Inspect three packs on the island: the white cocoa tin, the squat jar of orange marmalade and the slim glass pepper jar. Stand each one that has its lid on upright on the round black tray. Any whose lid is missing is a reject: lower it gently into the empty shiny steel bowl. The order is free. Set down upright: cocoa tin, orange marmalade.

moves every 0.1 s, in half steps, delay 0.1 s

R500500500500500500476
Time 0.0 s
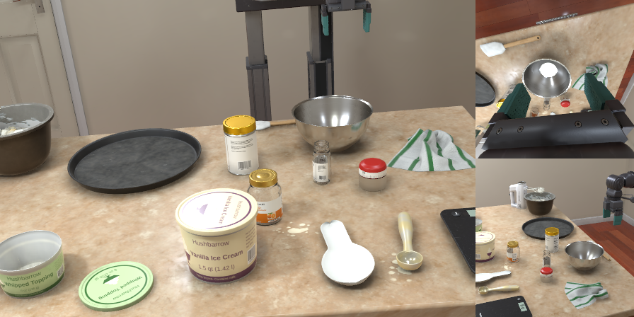C527 R562616645500600500600500499094e557567669

R496500485
R487500462498500500500
R479500433496502499500
R471500413494502499500
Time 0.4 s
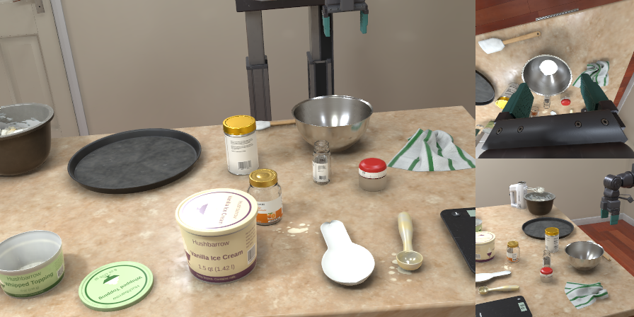C527 R561616640500600499600500499078e557567666

R467500401492502499500
R463500398492500499500
R465500398492500499500
R465500398494500501500
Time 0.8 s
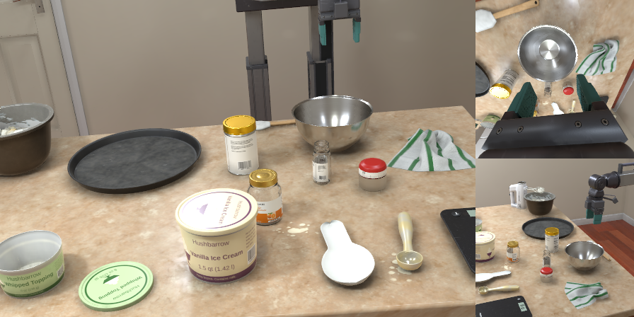C527 R554616621501600495600499498070e551567650

R465500398492500501500
R465500400492500501500
R465498398492500501500
R465498398492500501500
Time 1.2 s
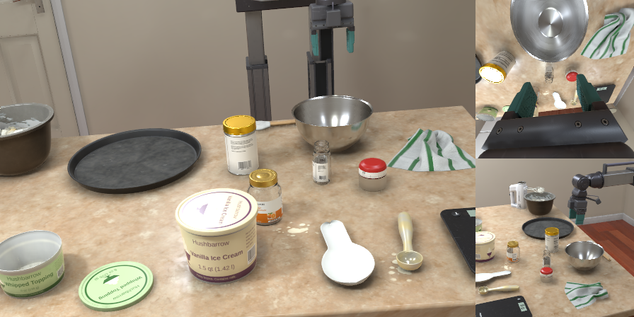C527 R547616600501600490600499499070e546567632

R463498398492498501500
R465498398
R468498409494498501500
R474498426494498501500
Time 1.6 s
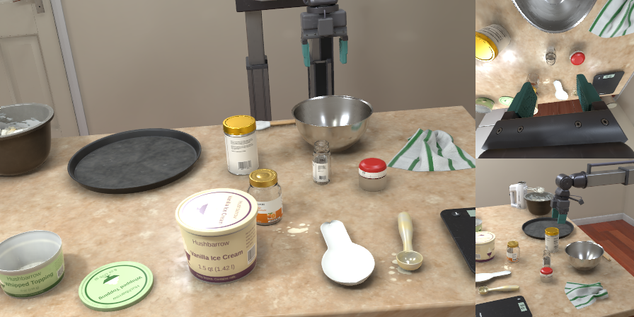C527 R539615580500599486600500499070e540567614

R481498447
R487498462496500499500
R491500477
R494500487
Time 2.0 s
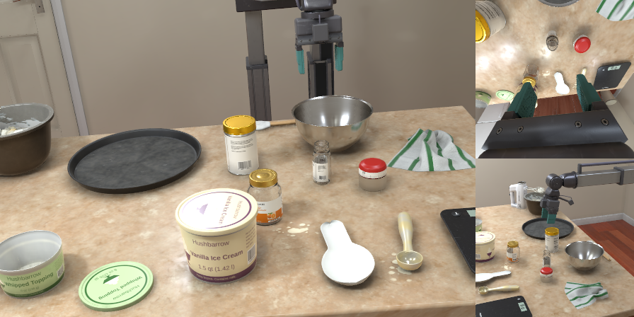C527 R536615569500599483600500500070e536567603

hold
hold
hold
R500504500
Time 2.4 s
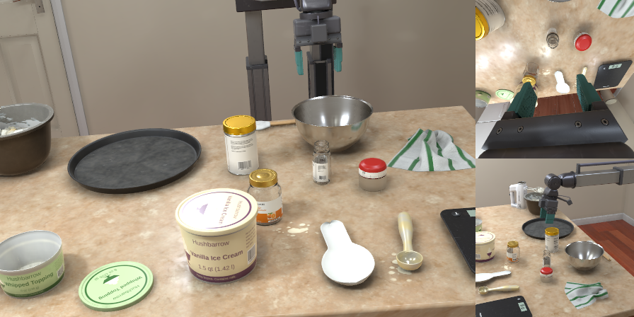C527 R535615568500599483600500500070e535567602

R500514500e502514500
R500528500e502528500
R500540500e502540500
R500552500e502544498
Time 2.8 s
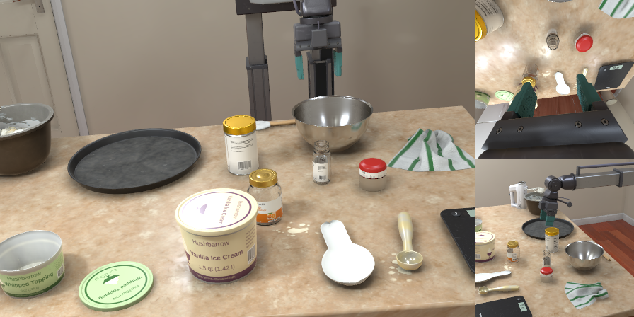C527 R535619568500598483600500500070e535570602

R500562500e501548496
R500564500e501548496
R500560500e500548498
R500562500e502548500
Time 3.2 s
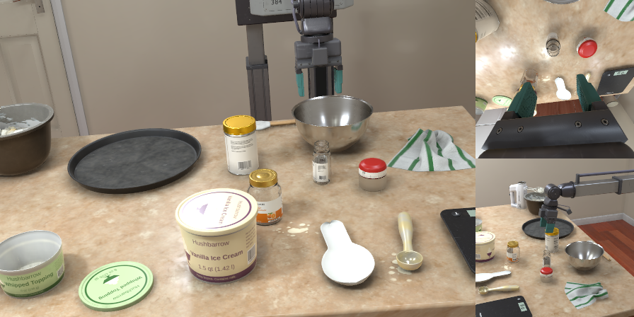C527 R535629568500599484600500500070e535579601

R500558500e502548500
R500560500e502548500
R500560500e502548500
R500560500e500548498
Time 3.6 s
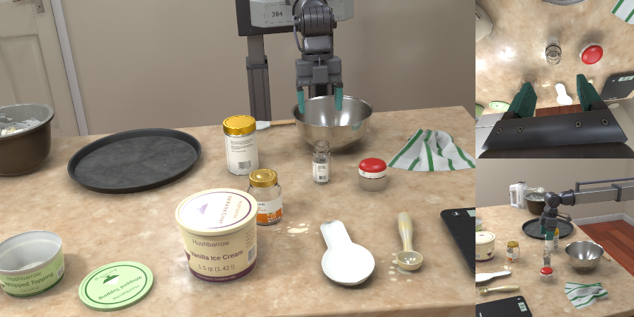C527 R535639568500599483600500500070e535589601

R500560500e500548500
R500558500e500548500
R500554500e502548500
R500542500e502542502
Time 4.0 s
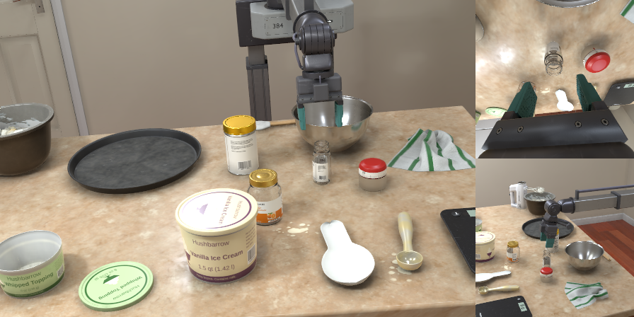C527 R535649568500599483600500500070e535599601

R500526500e502526502
hold
hold
hold
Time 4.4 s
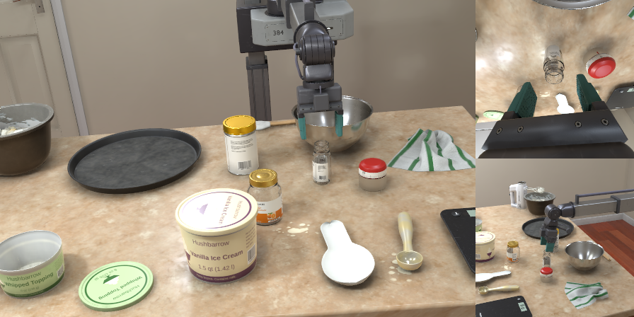C527 R535653568500598483600500500070e535605602

hold
hold
R500510500e500510500
R500526500e500526500
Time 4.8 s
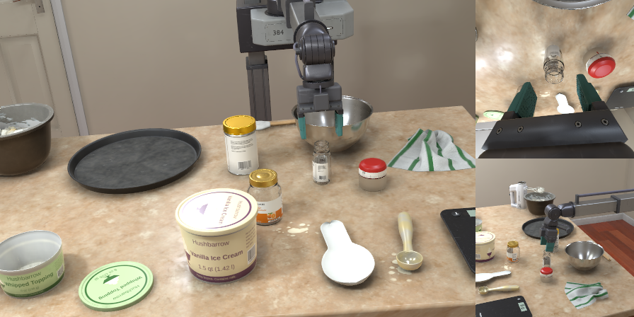C527 R535653568500598483600500500070e535605602

R500544500e500540498
R500556500e500548498
R500560500e500550498
R500558500e500548498
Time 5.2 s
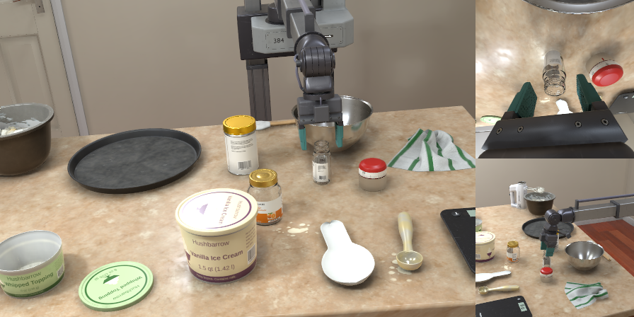C527 R535661568500599483600500500070e535612602

R500548500e502548502
R500532500e502532502
hold
hold
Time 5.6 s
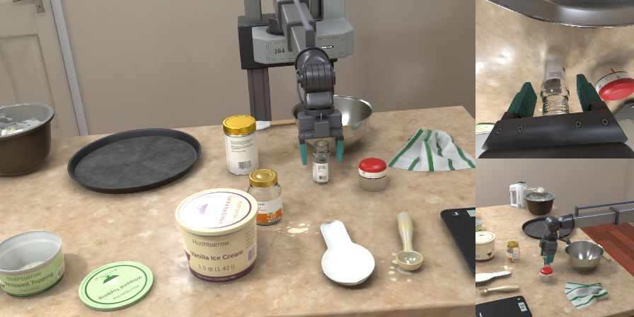C527 R535670568500598483600500500070e535621602

R500498500500500500492
hold
hold
hold
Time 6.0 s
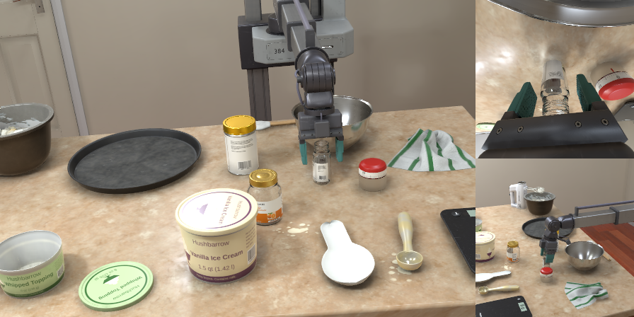C527 R535669568500598483600500500069e535621602

R500500500500500500492
R500500500500500500492
R500500500500500500492
R500500500500500500492
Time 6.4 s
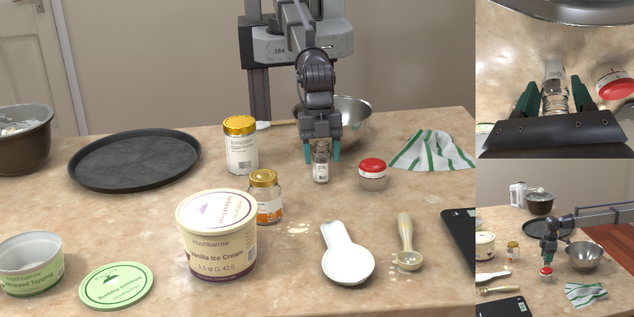C527 R535669568500598483600500500050e535621602

R500500500500500500492
R500500500500500500492
R500500500500500500492
hold
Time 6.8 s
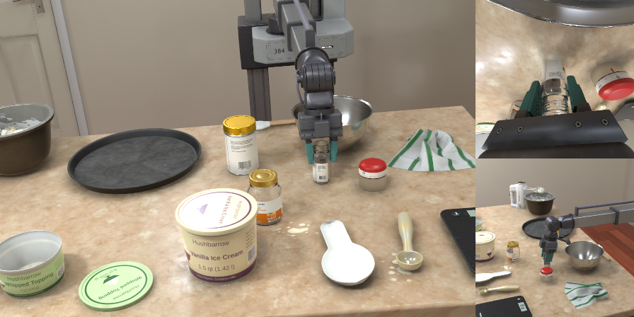C527 R535669568500598483600500500042e535621602

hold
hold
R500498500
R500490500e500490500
